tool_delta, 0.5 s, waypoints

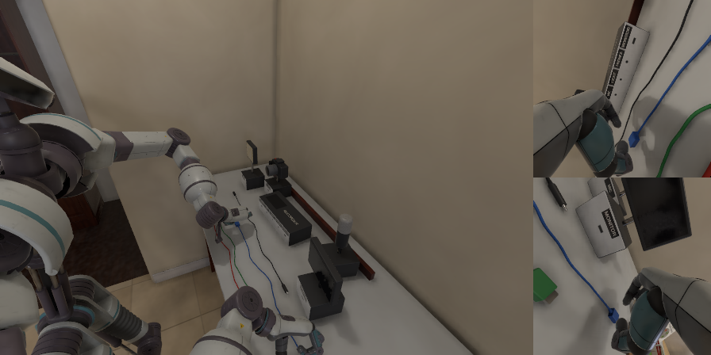R 103 766 296, 31 80 -51, 92 -11 39, 16, tips 24 32 134, 26 84 135, 8 54 93. L -148 763 885, -18 76 62, -91 11 -40, 17, tips 24 -32 134, 25 -84 135, 9 -55 93. Base. Camera 805, 0 51 86, 100 1 0

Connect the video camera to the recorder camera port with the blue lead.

R499503511500500500501t500500500m500500499 L501499510500499500499t500500500i500500500m500500500 B500500499
